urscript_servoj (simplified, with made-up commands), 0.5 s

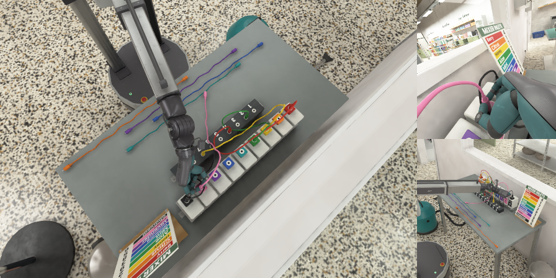R joints 13 80 281 -32 -24 102, 968 -234 157, 76 22 -61, 27 -96 -1, 0, tips 22 35 105, 19 58 102, 7 32 71, -8 29 66, -17 32 58. Torso joints 662. Base. Camera 1008 -258 948, -20 18 -96, 61 79 2
servoj([0.2349, 1.3953, 0.281, -0.5538, -0.4160, 1.7819])
rq_move(255)
set_thumb([0.022, 0.035, 0.105])
set_index([0.019, 0.058, 0.102])
set_middle([0.007, 0.032, 0.071])
set_ring([-0.008, 0.029, 0.066])
set_little([-0.017, 0.032, 0.058])
set_torso([0.662])
set_base([0.000, 0.000, 0.0000])

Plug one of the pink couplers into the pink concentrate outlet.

servoj([0.2419, 1.4083, 0.269, -0.5291, -0.4238, 1.7538])
rq_move(227)
set_thumb([0.016, 0.026, 0.104])
set_index([0.018, 0.067, 0.105])
set_middle([0.006, 0.035, 0.086])
set_ring([-0.009, 0.031, 0.078])
set_little([-0.018, 0.032, 0.069])
set_base([0.000, 0.000, 0.0001])
